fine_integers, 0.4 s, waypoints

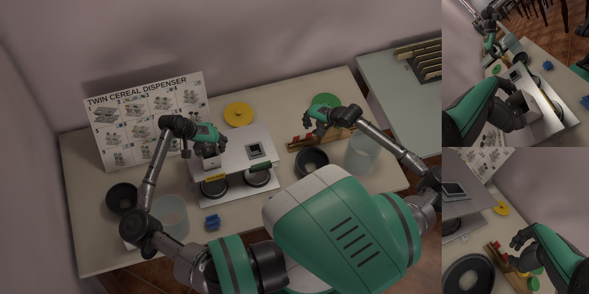R 542 -238 915, 3 6 -100, 93 38 5, 15, tips 15 32 124, 24 61 125, 7 62 125, -10 40 66, -21 39 59. L 519 136 977, 0 0 -100, 1 100 0, 54, tips 15 -13 124, 23 -82 125, 6 -82 125, -10 -42 56, -22 -41 51. Base. Camera -319 304 2464, 49 -12 -86, -27 -96 -2
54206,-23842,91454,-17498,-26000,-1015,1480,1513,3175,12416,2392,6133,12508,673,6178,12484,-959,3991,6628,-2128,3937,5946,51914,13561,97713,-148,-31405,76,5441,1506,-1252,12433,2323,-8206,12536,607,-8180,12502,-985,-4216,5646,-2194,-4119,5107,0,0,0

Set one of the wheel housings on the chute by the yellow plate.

54231,-23859,91421,-17496,-25996,-1010,1479,1527,3184,12417,2387,6060,12532,671,6185,12481,-963,3990,6636,-2104,3927,5901,51854,13572,97706,-151,-31397,73,5881,1472,-973,12447,2323,-8455,12541,614,-8442,12534,-994,-4232,5634,-2125,-4037,5159,-3,2,1
